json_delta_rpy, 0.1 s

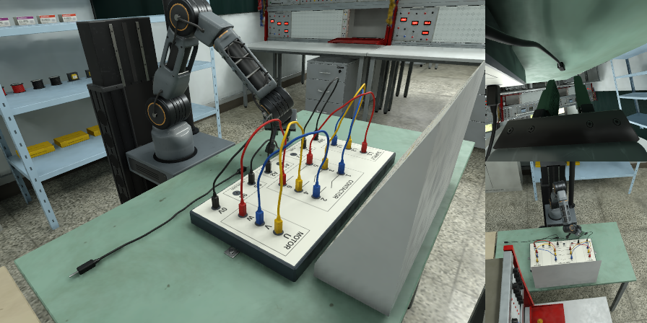R 392 195 61, -32 66 -68, -90 -44 0, 28. Base. Camera 906 -589 431, -59 66 -46, 76 64 -5

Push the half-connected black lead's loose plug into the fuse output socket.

{"arm": {"position": {"x": 1.4, "y": 2.6, "z": -3.4}, "rotation": {"roll": 1.3, "pitch": 0.6, "yaw": -1.4}}}
